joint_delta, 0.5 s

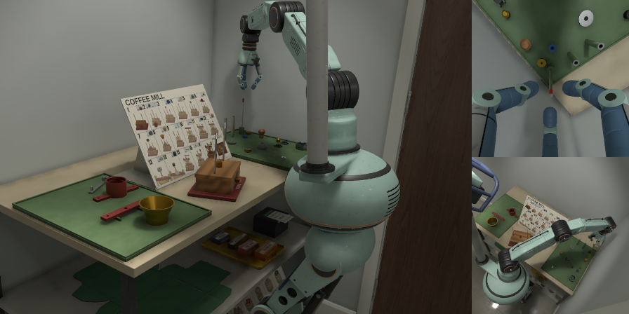R joints 37 47 51 4 77 -61, 516 -387 233, -1 1 -100, 92 40 -1, 34, tips 0 -25 146, 22 13 146, -22 12 147. Torso joints 287. Base. Camera -533 1267 563, 52 -79 -32, -82 -56 6

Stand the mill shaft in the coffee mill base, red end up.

R497603346502545506499i500500500m500500499 B500500500
